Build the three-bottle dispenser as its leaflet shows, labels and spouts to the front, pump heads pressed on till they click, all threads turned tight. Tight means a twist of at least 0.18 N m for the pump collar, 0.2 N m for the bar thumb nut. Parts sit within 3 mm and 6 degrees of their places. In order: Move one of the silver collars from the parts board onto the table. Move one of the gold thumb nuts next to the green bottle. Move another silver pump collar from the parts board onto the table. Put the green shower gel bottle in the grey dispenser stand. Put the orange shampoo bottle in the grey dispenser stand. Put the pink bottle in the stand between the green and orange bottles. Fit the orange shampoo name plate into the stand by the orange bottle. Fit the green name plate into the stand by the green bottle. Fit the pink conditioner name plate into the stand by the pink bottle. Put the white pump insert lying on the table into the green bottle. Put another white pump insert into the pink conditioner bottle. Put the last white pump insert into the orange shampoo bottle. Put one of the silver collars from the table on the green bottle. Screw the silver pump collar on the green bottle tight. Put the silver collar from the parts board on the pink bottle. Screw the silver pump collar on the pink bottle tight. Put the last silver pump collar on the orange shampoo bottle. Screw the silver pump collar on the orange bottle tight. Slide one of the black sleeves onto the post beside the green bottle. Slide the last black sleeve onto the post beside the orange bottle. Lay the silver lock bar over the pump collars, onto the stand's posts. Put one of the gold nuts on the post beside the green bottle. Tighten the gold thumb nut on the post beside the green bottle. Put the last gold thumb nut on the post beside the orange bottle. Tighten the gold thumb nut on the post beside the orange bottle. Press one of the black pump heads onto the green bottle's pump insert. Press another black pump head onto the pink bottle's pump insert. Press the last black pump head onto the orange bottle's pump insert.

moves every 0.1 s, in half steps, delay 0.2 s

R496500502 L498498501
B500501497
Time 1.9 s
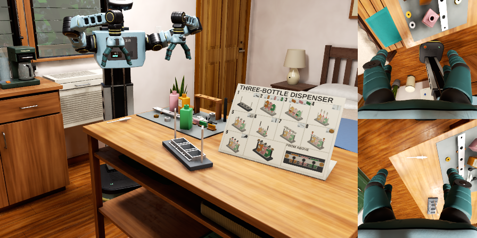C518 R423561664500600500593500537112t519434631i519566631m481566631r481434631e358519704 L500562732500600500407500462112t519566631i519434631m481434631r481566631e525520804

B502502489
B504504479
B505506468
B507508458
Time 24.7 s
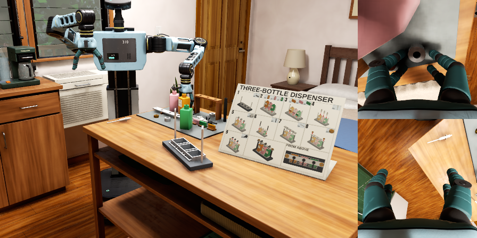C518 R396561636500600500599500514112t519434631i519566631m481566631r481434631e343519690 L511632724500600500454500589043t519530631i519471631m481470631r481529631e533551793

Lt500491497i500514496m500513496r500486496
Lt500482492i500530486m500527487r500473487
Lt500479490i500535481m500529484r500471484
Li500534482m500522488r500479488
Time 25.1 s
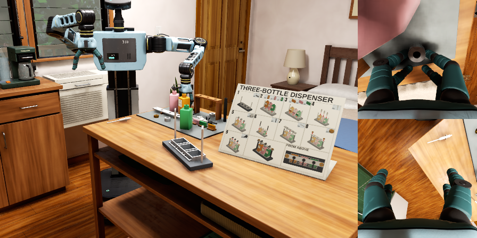C518 R396561636500600500599500514112t519434631i519566631m481566631r481434631e343519690 L511632724500600500454500589027t519521631i519478631m481484629r481515630e533551793

L498498501t500478490i500535481r500484490
hold
hold
L498482501
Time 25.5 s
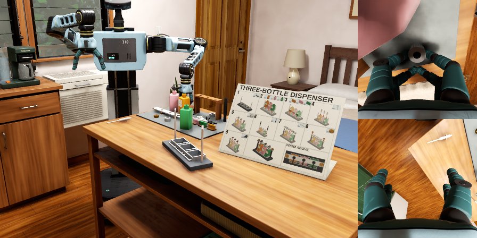C518 R396561636500600500599500514112t519434631i519566631m481566631r481434631e343519690 L511632724500600500454500589025t518520630i519479631m481495625r481505625e533551793

L500464500
L506442490e497504511
L512424476500502500500e501508497
L518412457
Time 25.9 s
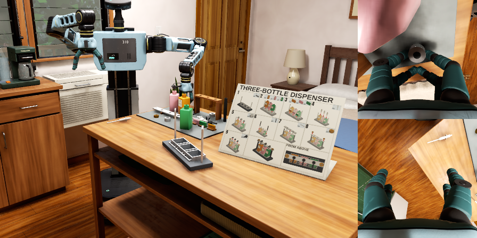C518 R396561636500600500599500514112t519434631i519566631m481566631r481434631e343519690 L512629724500600500454500589024t518520630i519479631m481495625r481505625e533551794

L525406440
L529406426500502500500
L531406416
L527410409500502500500
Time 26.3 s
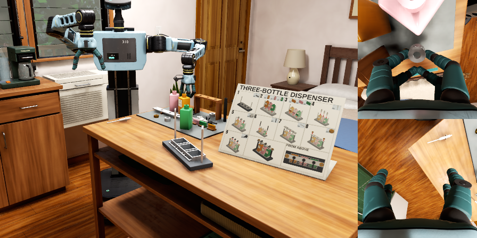C518 R396561636500600500599500514112t519434631i519566631m481566631r481434631e343519690 L515616717500600500455500589024t518520630i519479631m481495625r481505625e534552792

L524416402
L516420392499504498500
L511424382
L499430368497504499500
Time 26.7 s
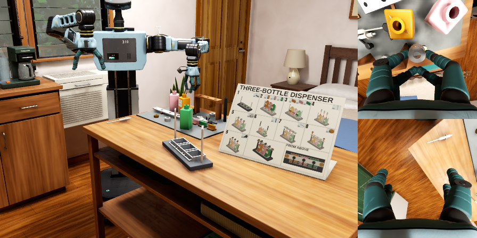C518 R396561636500600500599500514112t519434631i519566631m481566631r481434631e343519690 L520602702499600501456499590024t518520630i519479631m481495625r481505625e537549779

L485440359e482450361
L462460353497504499500
L442482354
L421510365496504497500
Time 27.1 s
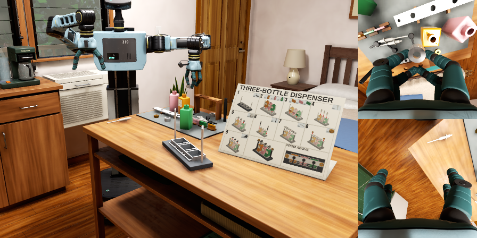C518 R396561636500600500599500514112t519434631i519566631m481566631r481434631e343519690 L520592681499600501458499591024t518520630i519479631m481495625r481505625e537542759

L403534379
L390556397495504498500
L382572415e431510398
L377586433496504500500
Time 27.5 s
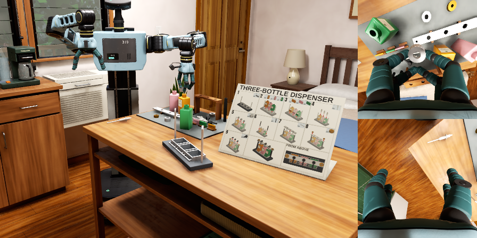C518 R396561636500600500599500514112t519434631i519566631m481566631r481434631e343519690 L508593660500600501459499591024t518520630i519479631m481495625r481505625e529537736

L376594447
L378602460
L378608469496504500500
L382616478t500479491i500536480
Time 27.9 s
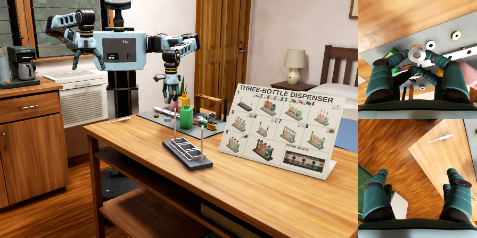C518 R396561636500600500599500514112t519434631i519566631m481566631r481434631e343519690 L489606648500600500461500592024t518520630i519479631m481495625r481505625e518540721

L392616486
L419596495e444544466
L448568500
L474538502498502501500
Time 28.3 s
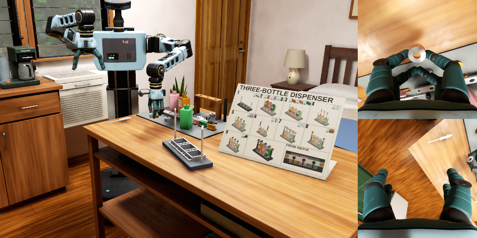C518 R396561636500600500599500514112t519434631i519566631m481566631r481434631e343519690 L471624644500600500462501593024t518520630i519479631m481495625r481505625e507548711

hold
hold
L499502503498500501500
hold
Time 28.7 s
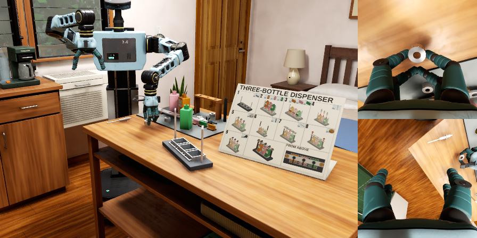C518 R396561636500600500599500514112t519434631i519566631m481566631r481434631e343519690 L467631644500600499463501593024t518520630i519479631m481495625r481505625e502551708

hold
hold
L502502504
L502504504
L502508504
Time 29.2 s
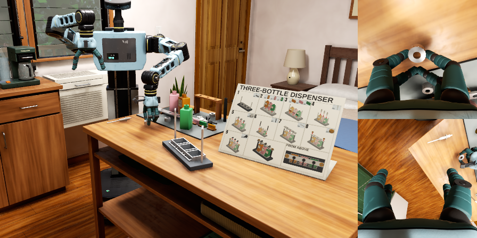C518 R396561636500600500599500514112t519434631i519566631m481566631r481434631e343519690 L467631644500600498463501593024t518520630i519479631m481495625r481505625e503552708

L502510504
L502512504497500499500
L502512504
L502512504
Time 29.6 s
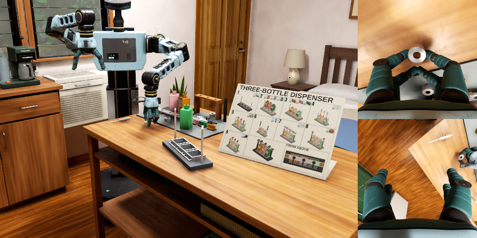C518 R396561636500600500599500514112t519434631i519566631m481566631r481434631e343519690 L467632644500600498463501593024t518520630i519479631m481495625r481505625e503552708

L502512504
L501510502
L499508503
L499498503
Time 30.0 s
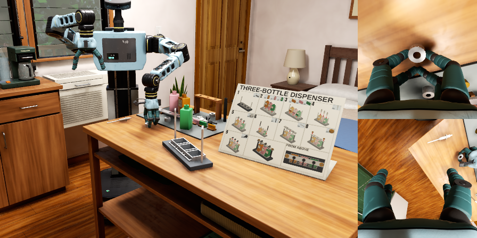C518 R396561636500600500599500514112t519434631i519566631m481566631r481434631e343519690 L467635644500600497463502593024t518520630i519479631m481495625r481505625e503553709

hold
hold
hold
hold
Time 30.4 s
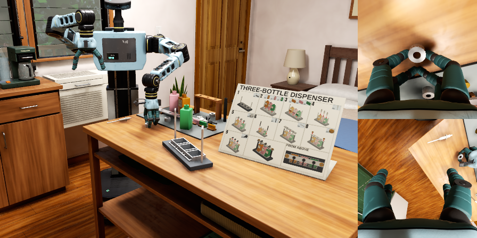C518 R396561636500600500599500514112t519434631i519566631m481566631r481434631e343519690 L467635644500600497463502593024t518520630i519479631m481495625r481505625e503553709

hold
Lt500484494i500529486m500512493r500487493
Lt500495499i500510497m500504498r500496498
Lt500501500i500499500m500499500r500501500
Lt500503500i500497500m500497500r500503500
Lt500505500i500495500m500495500r500505500
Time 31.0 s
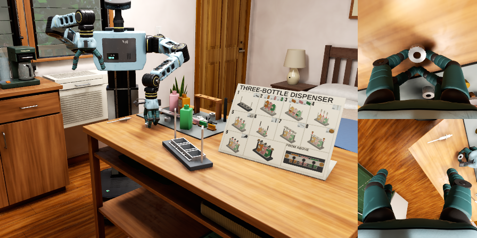C518 R396561636500600500599500514112t519434631i519566631m481566631r481434631e343519690 L467634644500600497463502593026t518521630i519478631m481494625r481506625e503553709

Lt500510501i500491500m500484504r500516504
Lt500511501i500493500m500482505r500518505
Lt500511501i500496500m500484505r500516505
Lt500508500m500490502r500511502
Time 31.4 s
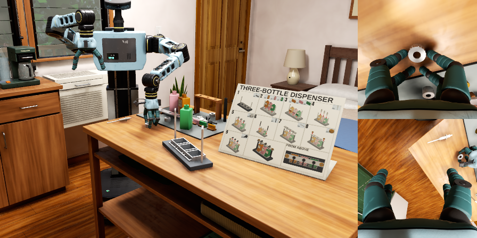C518 R396561636500600500599500514112t519434631i519566631m481566631r481434631e343519690 L467634644500600497463502593039t518527631i519472631m481485627r481515627e503553709

Lt501506500m500494501
L499498503r500505501
L499482503t500497500m500497501
L500462504t500495500
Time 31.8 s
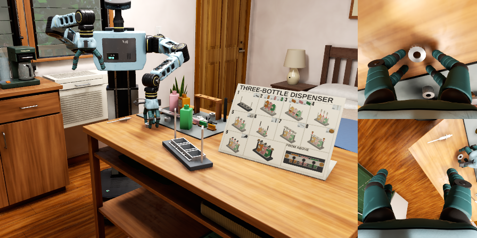C518 R396561636500600500599500514112t519434631i519566631m481566631r481434631e343519690 L467634644500600497463502593051t519537631i519470631m481472631r481527630e503553709

L503438514500496500500r500501500
L508422529500490500500t500499500i500502500m500501500r500499500
L517402554500480500500t500495499i500510498m500510498r500491498
L526390581503470501500t500497500i500501500m500500499r500501500e571442555
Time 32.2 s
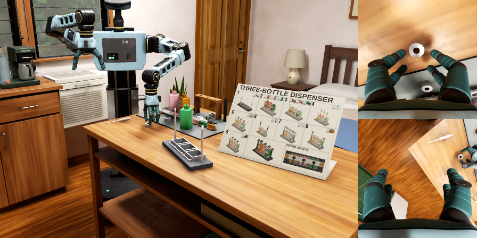C518 R396561636500600500599500514112t519434631i519566631m481566631r481434631e343519690 L467628645500600497462503592047t519533631i519470631m481470631r481530631e505551709

L537384602503464501500i500498500m500498500r500502500e580438571
L546384616503464501500
L556392622504464500500
L563400625504466500500
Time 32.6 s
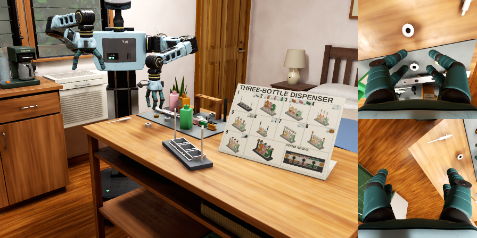C518 R396561636500600500599500514112t519434631i519566631m481566631r481434631e343519690 L472611657500600497448503585042t519530631i519472631m481472631r481529631e515542717

L573412627504466500500
L581422629504466500500
L590440631505464502500
L598458632505464502500
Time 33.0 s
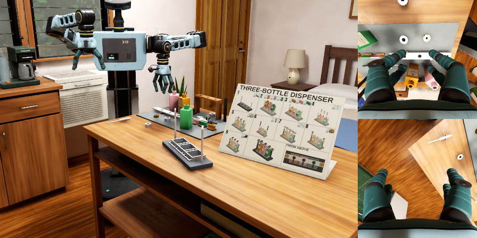C518 R396561636500600500599500514112t519434631i519566631m481566631r481434631e343519690 L482596676500600497433503574043t519530631i519470631m481470631r481530631e529537735

L607484627504462500500
L611508623506460499500
L613540613506460499500
L609568601506460499500
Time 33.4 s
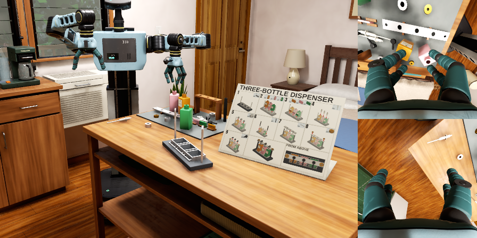C518 R396561636500600500599500514112t519434631i519566631m481566631r481434631e343519690 L498589696499600497420501560043t519530631i519470631m481470631r481530631e537541760

L595594584504462498500e477548620
L581610566504464498500e476538593
L561616547504472498500
L542612532504480498500
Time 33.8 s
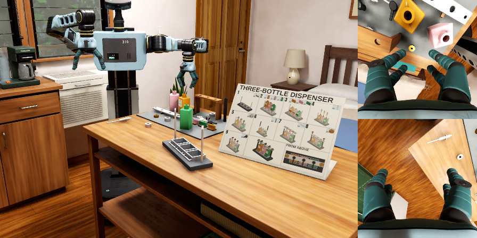C518 R396561636500600500599500514112t519434631i519566631m481566631r481434631e343519690 L515600711499600499409500541043t519530631i519470631m481470631r481530631e536550783

L524592519
L511568512
L505540509499498498500
hold
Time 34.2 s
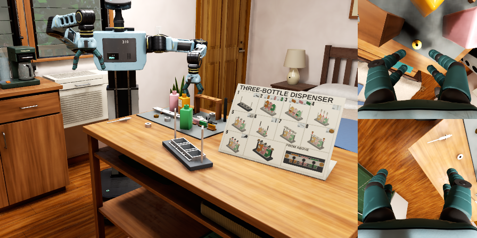C518 R396561636500600500599500514112t519434631i519566631m481566631r481434631e343519690 L522617716499600501405499531043t519530631i519470631m481470631r481530631e534553791

hold
hold
L498500501
hold
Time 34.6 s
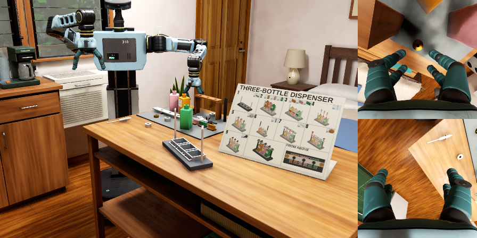C518 R396561636500600500599500514112t519434631i519566631m481566631r481434631e343519690 L523621717500600500405500531043t519530631i519470631m481470631r481530631e534552791

L498502501
L496516502t500494499i500509498m500509498r500491498
L496532502t500497500i500503500m500503500r500497500
L496548502t500492498i500513497m500513497r500487497
L496556502t500501501i500498501m500498501r500502501
L498548501i500497501m500497501r500503501
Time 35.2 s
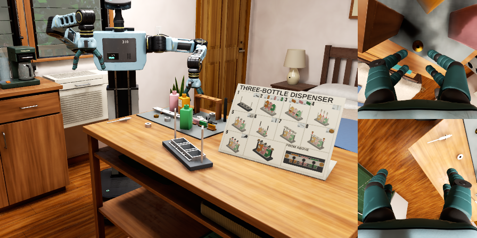C518 R396561636500600500599500514112t519434631i519566631m481566631r481434631e343519690 L522623716500600500405500531035t519526630i519475630m481474630r481525630e534552790

L496536502
hold
hold
hold
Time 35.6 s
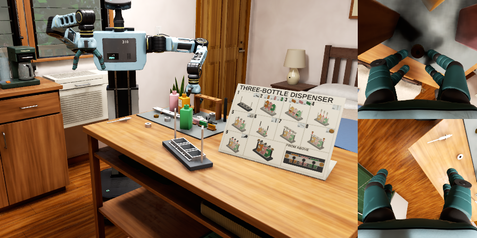C518 R396561636500600500599500514112t519434631i519566631m481566631r481434631e343519690 L522631716500600501405500531036t519527631i519474631m481474631r481526631e535551788

hold
Lt500494500i500506500m500506500r500494500
Lt500488500i500512500m500512500r500488500
Lt500493500i500506500m500506500r500494500
Lt500491497i500513496m500513496r500487496
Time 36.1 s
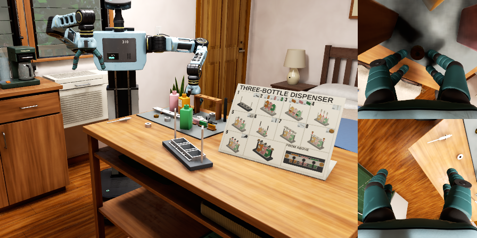C518 R396561636500600500599500514112t519434631i519566631m481566631r481434631e343519690 L522632716500600500405500531036t519526631i519474631m481474631r481526631e535551787

Lt500482492i500528487m500526487r500474487
Lt500472485i500540475m500538476r500462476
Lt500472485i500541473m500532478r500468478
Lt500472485i500542472m500527481r500473481
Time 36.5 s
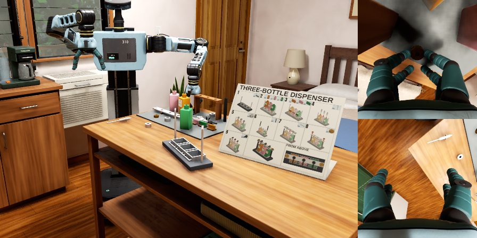C518 R396561636500600500599500514112t519434631i519566631m481566631r481434631e343519690 L522632716500600500405500531021t519518630i519481631m481490628r481510628e535551787

Lt500473486i500542473m500526482r500474482
hold
Lt500474487i500541473r500475482
Li500541474m500525482
Li500540475m500525483r500475483
L498496501t500475488m500524484r500476484
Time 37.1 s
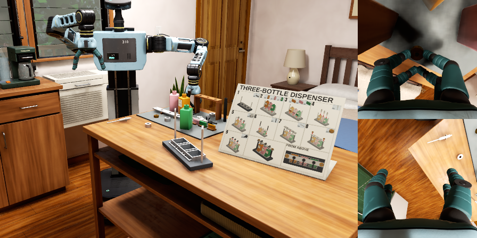C518 R396561636500600500599500514112t519434631i519566631m481566631r481434631e343519690 L522632716500600500405500531019t519516629i519482630m481495626r481505626e535551787

L498480501
L498460501
L496436502e493510522
L496416500t500476488i500539476m500523484r500477484
L489404497500496500500t500476489
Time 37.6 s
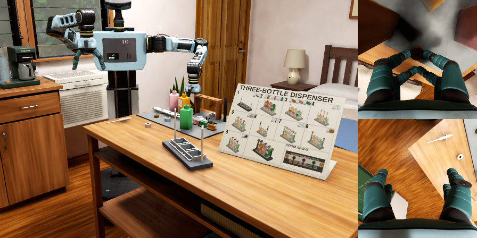C518 R396561636500600500599500514112t519434631i519566631m481566631r481434631e343519690 L522629716500600500405500531019t519516629i519482630m481495626r481505626e535551788

L484396490500492500500i500538477m500523485r500477485
L470388477500486500500
L456382459500480500500
L435390432502472499500
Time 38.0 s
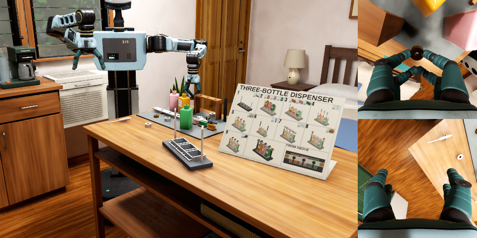C518 R396561636500600500599500514112t519434631i519566631m481566631r481434631e343519690 L521614715500600500404500528019t519516630i519482630m481495626r481505626e534553791

L420408406502466499500
L412444383502462499500t500477490m500522486r500478486
L414478369499462498500
L425510363497462499500i500537478m500521486r500479486e481452334
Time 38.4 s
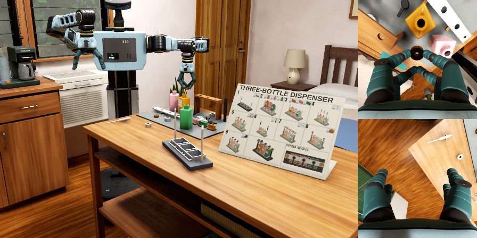C518 R396561636500600500599500514112t519434631i519566631m481566631r481434631e343519690 L511598704501600500401501513019t519516630i519482630m481495626r481505626e537549779

L434532361497464499500i500536479e466458344
L446554361497466499500t500478490i500535480m500520487r500480487e455474352
L459570359497466499500e442490357
L471586362496464500500t500479491i500534481m500519488r500481488
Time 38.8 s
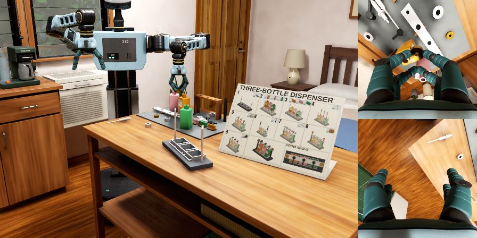C518 R396561636500600500599500514112t519434631i519566631m481566631r481434631e343519690 L500599682501600502400501493019t519517630i519482630m481495626r481505626e536541752

L481598368495464498500
L491610387495466498500
L499614411495470498500
L500596444495480498500
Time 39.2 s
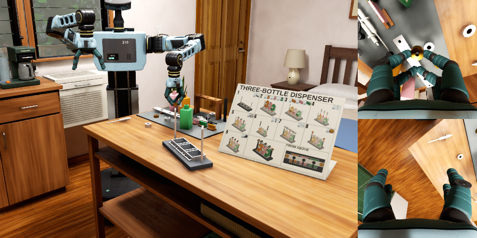C518 R396561636500600500599500514112t519434631i519566631m481566631r481434631e343520690 L495613660501600502404502474019t519517630i519482630m481495626r481505626e526540730

L502570470495488498500
L502538490
L502518499
hold
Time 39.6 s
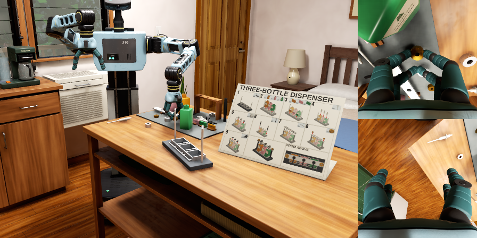C518 R396561636500600500599500514112t519434631i519566631m481566631r481434631e343519690 L495627650501600502407502463019t519517630i519482630m481495626r481505626e518548720

hold
Lt500480491m500518489r500482489
hold
hold
hold
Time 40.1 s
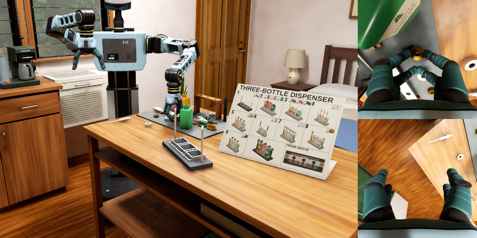C518 R396561636500600500599500514112t519434631i519566631m481566631r481434631e343520690 L495629650502600500407502462019t519517630i519482630m481495626r481505626e518549719

hold
L499498503
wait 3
L500502504
L500506504501500502500
L500508504
L502510504
L502510504501500502500
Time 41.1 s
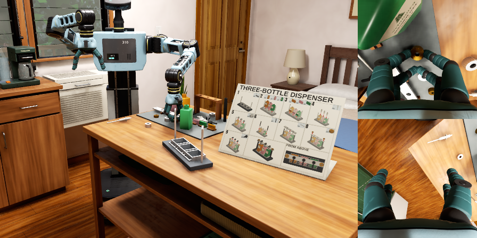C518 R396561636500600500599500514112t519434631i519566631m481566631r481434631e343520690 L496629651501600500407501463019t519517630i519482630m481495626r481505626e518549720

L499510503
L499510503
L499510503
L499510503
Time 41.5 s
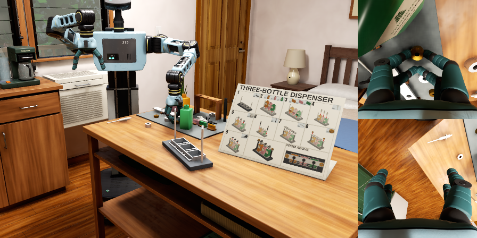C518 R396561636500600500599500514112t519434631i519566631m481566631r481434631e343520690 L496631651500600501407501462019t519517630i519482630m481495626r481505626e518550720

hold
L499498503
hold
hold
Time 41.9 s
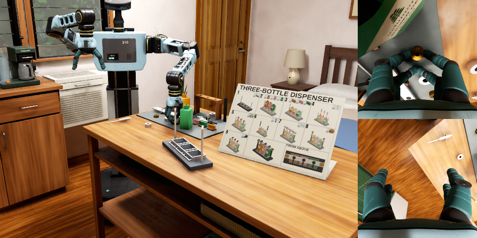C518 R396561636500600500599500514112t519434631i519566631m481566631r481434631e343520690 L496632651500600501407500462019t519517630i519482630m481495626r481505626e517551719

hold
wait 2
Lt500484494i500527487m500514492r500486492
Lt500495499i500510497m500505498r500495498
Lt500501500i500499500m500499500r500501500
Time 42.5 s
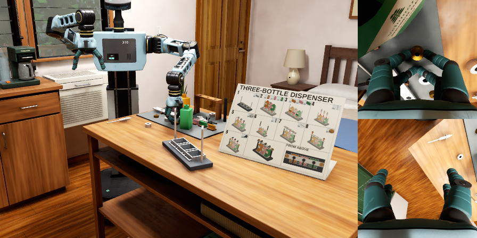C518 R396561636500600500599500514112t519434631i519566631m481566631r481434631e343520690 L496632651500600501407501463019t519517630i519482630m481495626r481505626e518551719

Lt500503500i500497500m500497500r500503500
Lt500505500i500495500m500495500r500505500
Lt500512500i500488500m500483503r500517503
Lt500514500i500487500m500482503r500518503
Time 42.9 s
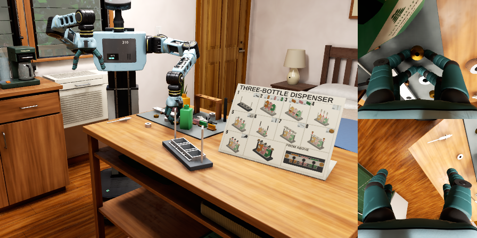C518 R396561636500600500599500514112t519434631i519566631m481566631r481434631e343520690 L496632651500600501407500463023t519519631i519480631m481493627r481507627e518551719

Lt500513500i500489500m500484503r500516503
Lt500506500i500498500m500490502r500510502
Lt500499500i500502500r500506501
hold
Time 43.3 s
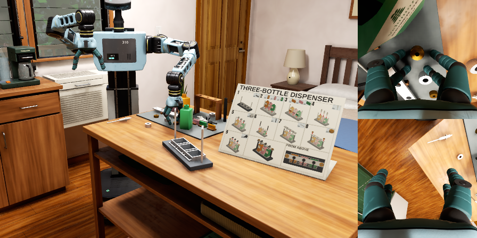C518 R396561636500600500599500514112t519434631i519566631m481566631r481434631e343520690 L496632651500600501407500463049t519533631i519468631m481477630r481523630e518551719

Li500501500m500499500r500501500
Lt500492499i500513498m500512497r500488498
Lt500486497i500523494m500522493r500478494
L498496501t500485497i500524493m500522493r500478493
L496480502t500504502i500492502m500490502r500510502
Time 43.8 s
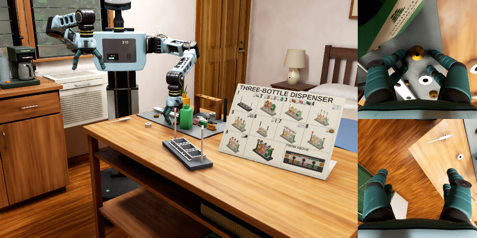C518 R396561636500600500599500514112t519434631i519566631m481566631r481434631e343520690 L496632651500600501407500463044t519531630i519471631m481473631r481527631e518551719

L498460501t500508503i500484504
L503430501500498500500t500509503i500482504
L509402500499494503500t500503500i500492501
L526380498493480508500i500498500
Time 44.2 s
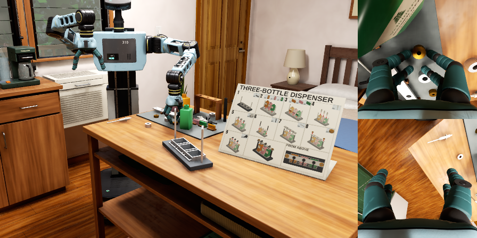C518 R396561636500600500599500514112t519434631i519566631m481566631r481434631e343520690 L496630651500600501407500463034t519527631i519477630m481480629r481521630e518550720

L548370498488464515500i500501499e535458541
L572370499485448523500e542462559
L594376503483436532500i500501500
L613388509484428538500
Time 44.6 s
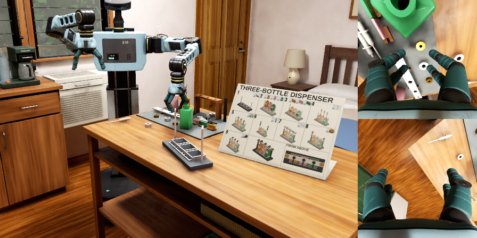C518 R396561636500600500599500514112t519434631i519566631m481566631r481434631e343520690 L499613650497600498411496455044t519530631i519469631m481471631r481529631e522544724

L629402519486424543500
L641424533488422547500
L647448548491420552500
L645476567495422555500
